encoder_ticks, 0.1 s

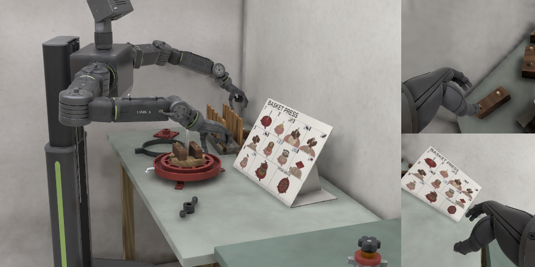R joints 85 90 -89 117 90 -34 3, 491 -329 230, 20 19 -96, 89 38 26, 59, tips 12 4 105, 20 75 105, 6 75 106, -9 34 55, -18 33 50. L joints 78 77 -102 57 122 -33 -19, 517 616 100, 5 -13 -99, -97 -23 -2, 39, tips 13 -14 105, 20 -65 105, 5 -65 105, -8 -33 55, -18 -33 50. Torso joints 698. Base. Camera 625 -2110 847, -10 95 -31, 99 11 1
3010,3067,1033,3374,3074,1666,2087,59,12,4,105,20,75,105,6,75,106,-9,34,55,-18,33,50,2935,2920,892,2697,3435,1667,1829,39,13,-14,105,20,-65,105,5,-65,105,-8,-33,55,-18,-33,50,698,0,0,2048

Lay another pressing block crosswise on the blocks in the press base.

3010,3067,1033,3374,3074,1666,2087,59,12,4,105,20,75,105,6,75,106,-9,34,55,-18,33,49,2895,2900,896,2668,3464,1685,1814,39,13,-14,105,20,-65,105,5,-65,105,-8,-34,55,-18,-33,50,698,0,0,2048
